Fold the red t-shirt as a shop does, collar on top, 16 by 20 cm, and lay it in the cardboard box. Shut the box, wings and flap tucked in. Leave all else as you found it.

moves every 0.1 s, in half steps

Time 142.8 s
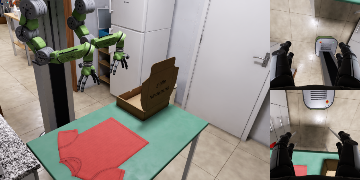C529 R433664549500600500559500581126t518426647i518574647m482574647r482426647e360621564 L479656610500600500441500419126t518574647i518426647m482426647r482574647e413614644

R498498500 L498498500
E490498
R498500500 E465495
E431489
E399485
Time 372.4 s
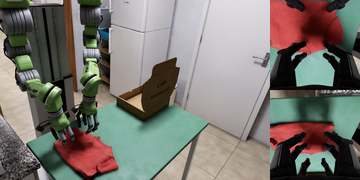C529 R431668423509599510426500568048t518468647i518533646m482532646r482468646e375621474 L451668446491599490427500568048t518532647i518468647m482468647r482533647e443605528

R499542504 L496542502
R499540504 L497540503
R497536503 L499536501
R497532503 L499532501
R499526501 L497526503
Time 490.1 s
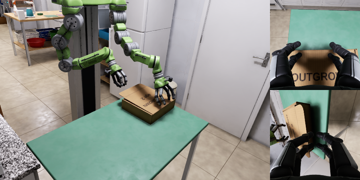C529 R489665565551571452448570548005t518489647i518511647m482510647r482490646e384645592 L561662516539584463432500427079t519548647i518452647m482452647r482548647e500612607

Re503504500 Le500502497
Re503504500 Le500500497
Re503504500 Le500500497
hold
Re503502500 Le500500497
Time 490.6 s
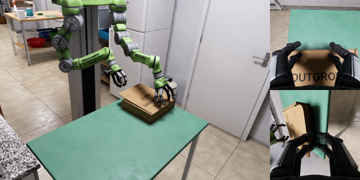C529 R489665565551571452448570549005t518489647i518511647m482510647r482490646e384646592 L561662516539584463432500427079t519548647i518452647m482452647r482548647e500613607

hold
hold
Re507514501 L501498499e503508494
L504498493499500499500e504504490
R499500501 L507498490
L507496487497500497500
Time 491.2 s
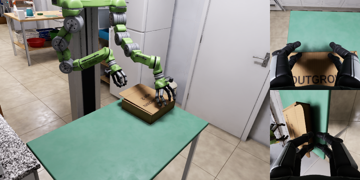C529 R489665565551571452448570549005t518489647i518511647m482510647r482490646e385648592 L563662513540584463432500427079t519548647i518452647m482452647r482548647e501613605

L507500487
L507502487498500496500
L508500486
L509502487497500497500
L509502487
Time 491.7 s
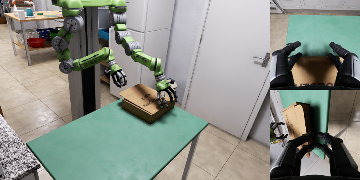C529 R489665565551571452448570548005t518489647i518511647m482510647r482490646e385647592 L565663509542582461432500427079t519548647i518452647m482452647r482548647e503610602

L509506487499500499500
L509508487
L505512488
L505514491
L503516494
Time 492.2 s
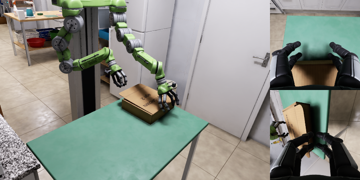C529 R489665565551571452448570549005t518489647i518511647m482510647r482490646e385647592 L567666505542582461432500427079t519548647i518452647m482452647r482548647e505603598

L501514499
L499514501
L497512506
L497508506
hold
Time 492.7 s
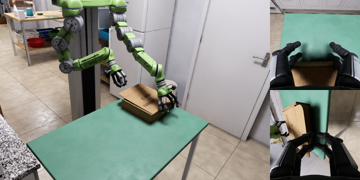C529 R489665565551571452448570549005t518489647i518511647m482510647r482490646e385647592 L567670505542582461432500427079t519548647i518452647m482452647r482548647e506602596

hold
hold
L495498506
L492498509
L490498510
L493498510
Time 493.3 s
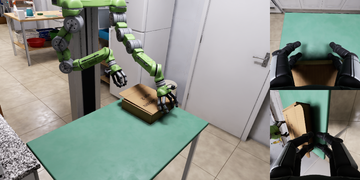C529 R489665565551571452448570549005t518489647i518511647m482510647r482490646e385647592 L566670506542582461432500427079t519548647i518452647m482452647r482548647e504605598

L493498510
L490498510
L489498512
L488500513
L488500513
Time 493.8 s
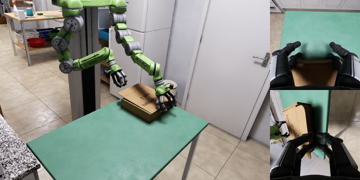C529 R489665565551571452448570549005t518489647i518511647m482510647r482490646e385647592 L564670508542582461432500427079t519548647i518452647m482452647r482548647e502610601

L488498513r500499499
L489498512
L489498512
L489500512
L489498512
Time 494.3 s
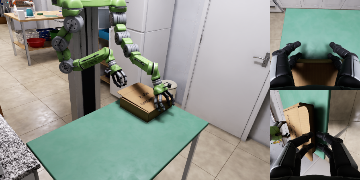C529 R489665565551571452448570549005t518489647i518511647m482510647r482490646e385647592 L562670510542582461432500426079t519548647i518452647m482452647r482547646e500614604

L489498512
L489498512r500501500
L489500512
L490500510m500499500
L490500510r500501501
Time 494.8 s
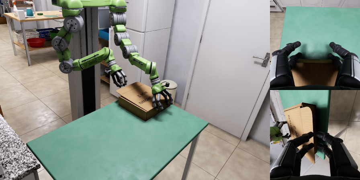C529 R489665565551571452448570549005t518489647i518511647m482510647r482490646e385647592 L559670513542582461432500427079t519548647i518452647m482452647r482548646e498618607

L492498509r500500501
L492498509
L493498507
hold
hold
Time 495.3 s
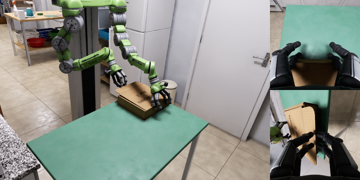C529 R489665565551571452448570549005t518489647i518511647m482510647r482490646e385647592 L557670514542582461432500427079t519548647i518452647m482452647r482548647e497619608

hold
R504502501
R508504500 Lm500501500
R508506500501500501500
R508508500 Lr500499499
R504512501499500499500
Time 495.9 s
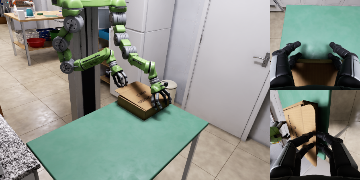C529 R491667565551572453447569549005t518489647i518511647m482511647r482490646e387648592 L557670514542582461432500427079t519548647i518452647m482452647r482548647e497619608

R501516501497500497500
R500518503496500496500
R500518503495500493500
R499518501495500493500 Lr500501500
R501516501494500495500
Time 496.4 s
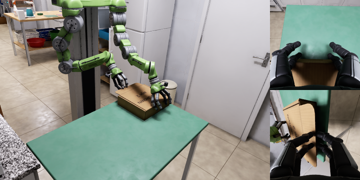C529 R491670565554568451450573547006t518489647i518511647m482511647r482489646e383648592 L557670514542582461432500427079t519548647i518452647m482452647r482547646e497619608

R501514501493500493500m500499499 Lr500501501
R500514500493500493500t500501500 Lm500499500
R501514499493500493500
R501514499494500495500
R501514499494500495500r500502501
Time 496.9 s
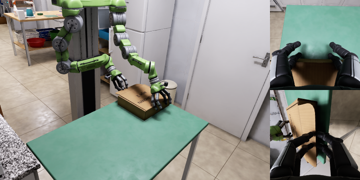C529 R492673565559560446456580542006t518489647i518511647m482511646r482488646e380648590 L557670514542582461432500427079t519548647i518452647m482452647r482548647e497619608

R501514499494500495500
R501516499491500495500
R503514497491500495500
R503512497494500495500m500499500r500503500
R501512499494500495500
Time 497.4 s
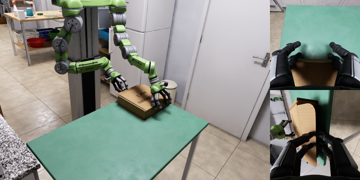C529 R492675564562554443461584536005t518490647i518511647m482511646r482489647e377648589 L557670514542582461432500427079t519548647i518452647m482452647r482548647e497619608

R501512499494502495500 Lm500500501r500499499
R504512498494502495500 Lm500500501
R504510498496500496500 Lm500501500
R503510497496500496500r500504499
R503510497494500497500 Lr500501500
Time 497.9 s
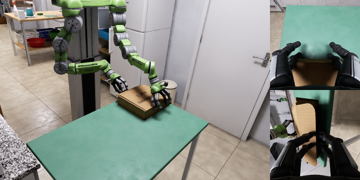C529 R493676564566546441466589532005t518490647i518511647m482510646r482489647e376649588 L557670514542582461432500427079t519548647i518452647m482452647r482547646e497619608

R501508499494502497500
R501508499497502497500
R503506497497500497500
R501506499r500505498
Lm500500499
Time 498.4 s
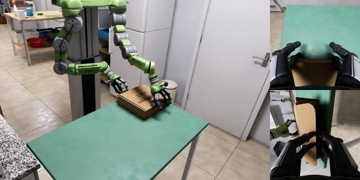C529 R493677564567542439470591529005t518490647i518511647m482510646r482488647e375649588 L557670514542582461432500427079t519548647i518452647m482452647r482548646e497619608

R501504499 Lr500501501
hold
Rt500499500 Lm500499500
Rr500506499
Rm500500501 Lr500499500
hold
Rr500506498
R501506499499502501500m500500499
R503508497497502500500r500507498 Lr500500499
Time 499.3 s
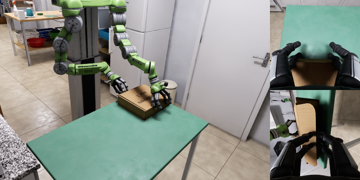C529 R493677564567542439470591528006t518489647i518511647m482511647r482489647e376649588 L557670514542582461432500427079t519548647i518452647m482452646r482548647e497619608

R503510497497502497500t500501500 Lm500499501
R503510497496500496500 Lr500500499
R504508496494500497500r500507498
R504508496496500499500
R505508494496502496500
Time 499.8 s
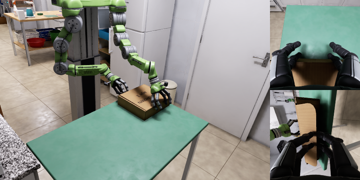C529 R494678563569536437474593525005t518490647i518512647m482511646r482489647e375649588 L557670514542582461432500427079t519548647i518452647m482451647r482547646e497619608

R505506494496502496500m500499500
R505504494494500497500i500498499 Lr500501500
R505502494493500496500 Lm500500499
R507498495494502495500m500498500 Lm500501499r500501501
R507494495494502495500
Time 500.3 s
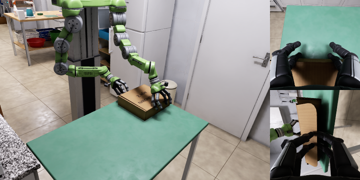C529 R495679562570530436478595520006t518490647i518512647m482512647r482491646e376650587 L558670514542582461432500426079t519548647i518452647m482452647r482548646e497619608

R507490495493500493500i500496499m500497500
R508488494493500493500m500496499r500504499
R508486494493502493500i500495499m500495499r500503499 L495502506500500500500
R510486495493502493500i500494499 L495504506
R510486495494500492500m500494499r500502499
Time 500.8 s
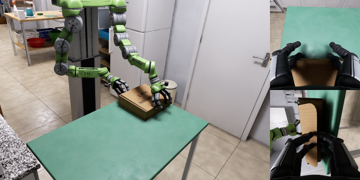C529 R495677561572523434483597515007t518490647i518513647m482513647r482492646e376650588 L558669514543582461433500426079t519548647i518452647m482452646r482548647e497619608

R510484495494500492500i500494498m500494498 Lr500501499
R508484494493500493500i500494498m500494498r500502499
R508484497494500495500i500494498r500502499
R508484497494502495500
R510484495494502495500
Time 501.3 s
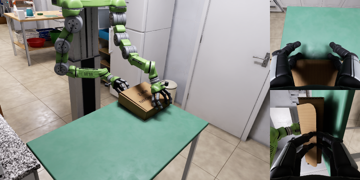C529 R497673560573515433489599510005t518490647i518511647m482511647r482490646e376650588 L558669514543582461432500426079t519548647i518452647m482452646r482547646e497619608

R508486494496500496500
R507488495497500494500m500495499 Lm500499501
Rr500503500
hold
Lr500502500
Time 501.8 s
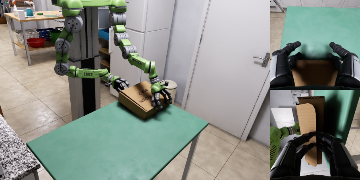C529 R497672560573512433491599509004t518490647i518510647m482510647r482489647e377650588 L558669514543582461432500426079t519548647i518452647m482452647r482548646e497619608

hold
Rm500496498 Lm500500499
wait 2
L495504506499500499500
L495504506497500497500
R503496500 L495504506496500496500
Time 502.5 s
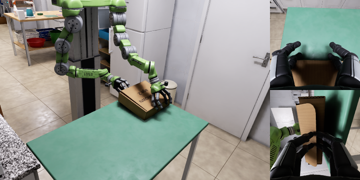C529 R497672560573512433492599509004t518490647i518510647m482510646r482489647e377650588 L558669514544580460432500426079t519548647i518452647m482452646r482548647e497620609

L496502504496500496500
Ri500496498 L496502504494500495500
R501496499m500497499 L496502504495500493500
R500496500 L496502504495500493500
Ri500497499 L496502504493500493500
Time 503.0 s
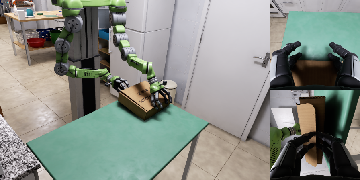C529 R497672560573512433492599509003t518490647i518510646m482510646r482489647e376650588 L558669514548576456432500426079t519548647i518452647m482452646r482548647e495623611

R501496501 L496502504493500493500
L497504503493500493500
R501498501 L497504503494500492500
Ri500498499m500498499r500504499 L496504504494500492500r500501500
R501498501 L497506503493500493500
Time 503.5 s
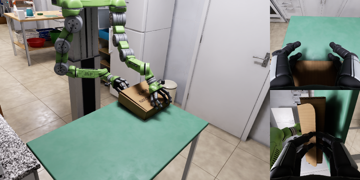C529 R496672560573512433492599509004t518490647i518510646m482510646r482489647e376650588 L558668514553570452432500426079t519548647i518452647m482452646r482548647e493627614

Rr500504498 L497506503493500493500
R500496500i500498500 L497506503493500493500m500500501
Rm500499500 L497508503494500492500
L495510506
R501498501i500499500 L493510507497500497500
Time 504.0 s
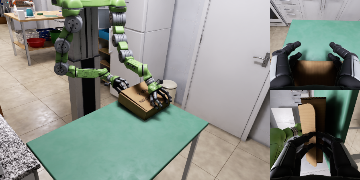C529 R496672561573512433491599509004t518490647i518510647m482510646r482490646e376650588 L558668514557564448433500426079t519548647i518452647m482451647r482548647e491630617

L490512510m500501500
Rm500499500 L488514513
L488514513m500502500r500501500
hold
Rm500498500r500502500
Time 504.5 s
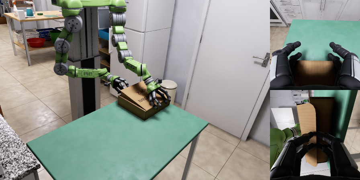C529 R496672561573512433491599509005t518490647i518511647m482511647r482491646e376650587 L556668515557563448432500426079t519548647i518452647m482451647r482548647e490632618

Lm500502500
hold
hold
Rr500501501
hold
R506494497i500497499 L497516506
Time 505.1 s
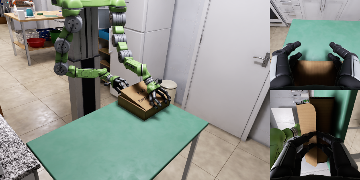C529 R496672561573512433491599509005t518490647i518511647m482511647r482491646e376650587 L556668515557564448432500426079t519548647i518452647m482452647r482548647e490632618

Rm500497499 L496518504m500502500
R507492495r500500501 L495520506
R507490495i500497498r500499500
R507488495499502499500 Lm500503500
R508488494
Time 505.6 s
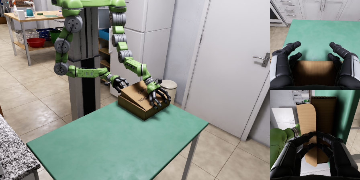C529 R496670561573511433492599508005t518490647i518511646m482511647r482490646e376650587 L556668515557563448432500426079t519548647i518452647m482452647r482548647e490632618

R508490494r500499501
R508490494i500497499m500497498r500499501 Lm500503500r500500499
R510488493499500499500
R510486493
R510486493497502497500r500498502 L496520507r500501500
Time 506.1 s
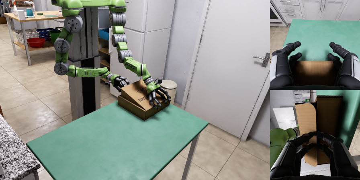C529 R497668560574510433493599507005t518490647i518511646m482511646r482490646e376650588 L556668515557563448432500426079t519548647i518452647m482452646r482547646e490632618

R510486493497502497500m500497499
R510486493497502497500 Lr500501501
R510484493497502497500i500497500 Lm500502500
R510486493497502497500
R510488493497500497500i500498500m500498500
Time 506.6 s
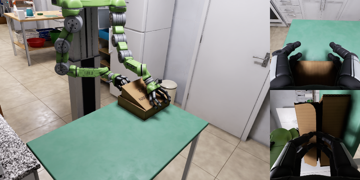C529 R499665558573507433495600504003t518490647i518510647m482509646r482490647e377650589 L556668515557563448432500426079t519548647i518452647m482452646r482548647e490632619

R510494493r500498501
R511496491497502497500
R511498491m500499500 Lm500502501
R511500491i500499499
R511502491499500499500
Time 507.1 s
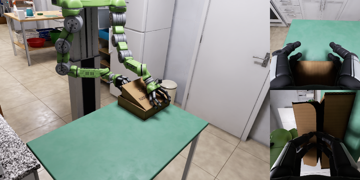C529 R500665557574504432497600503003t518490647i518509646m482509646r482490647e379651590 L556668515557563448432500426079t519548647i518452647m482452647r482548647e490632619

R511502491m500501500
R511500491i500501500
R510500493i500502501
R508502491
R507502493 Lr500499500
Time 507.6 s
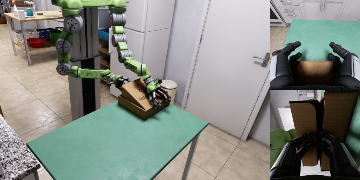C529 R502665555574504433497600502004t518490647i518510646m482510646r482489647e380651591 L556668515557563448432500426079t519548647i518452647m482452647r482548647e490632619

R507502493
R508502494
hold
Ri500504501
hold
Ri500506502r500501500
hold
Ri500507503
hold
Ri500508503r500501500
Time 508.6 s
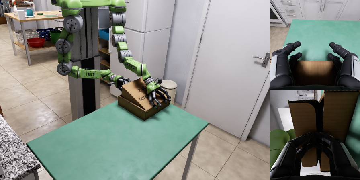C529 R502666555574504432497600502002t518490647i518508645m482510646r482489647e381652591 L556668515557563448432500426079t519548647i518452647m482452647r482548647e490632619

R504500496t500497500i500511503m500503500r500499500 L495520506501500501500
R501498499t500492500i500518503m500509500r500492500 L496518504503500503500
R496498502501500501500t500486500i500526502m500514500r500484500 L499516504
R490496505504500504500t500485500i500528501r500482500 L499512504503500503500
R487496505504502504500t500488500i500526501r500484500 L500508503503500503500
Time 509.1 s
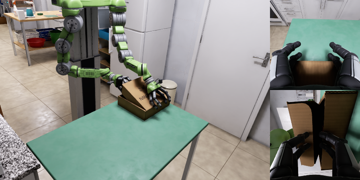C529 R501665556574506433495600504031t518475647i518522646m482522646r482476646e379651591 L556668515556565449432500426079t519548647i518452647m482452647r482548647e490631618

R487496505504502504500t500497500i500522501r500489500 L501506501504500504500m500502500
R489494503506500505500t500502500i500516501 L500504500504500504500
R490486499507500507500i500494500r500497501 L500502500502500504500
R493484496509502508500t500504499i500491499m500493498r500505499 L500502503502500504500
R494478495510502512500t500510497i500480497m500484495r500517497 L499500504503500503500
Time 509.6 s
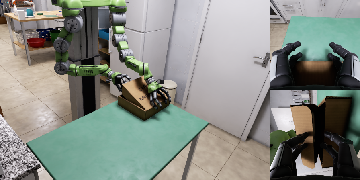C529 R498662556572515433489599510039t518476646i518531646m482521646r482471646e377650590 L557668515553569451433500426079t519548647i518452647m482453647r482548647e491629616

R494476492512500514500t500516494i500475493m500476491r500527492
R494472492513500515500t500514495i500479494m500482493r500523493 L499502501503500503500
R493472490513500515500t500492503i500503502m500513504r500495503 Lm500500499r500499499
R495470490515500514500i500511505m500519506r500485506 L500502503503502503500
R497472489515500514500m500524507r500481507 L500502503503502503500m500499500
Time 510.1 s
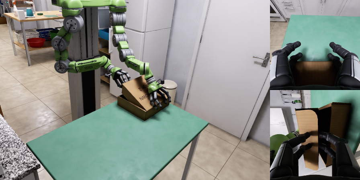C529 R497656553570533436476594523027t518478646i518521646m482521646r482479646e377648592 L557668515552571453432500426079t519548647i518452647m482454646r482548646e492628615

R498478490513500515500m500513503 L500502503503500503500
R498482490513500515500m500501500r500494502 L497500503503500503500m500498500
R501486490513502515500m500496499 L497500503503502503500m500499500r500500501
R504490490513502515500r500499501
R508494488513500515500 L500500503501502501500m500499500
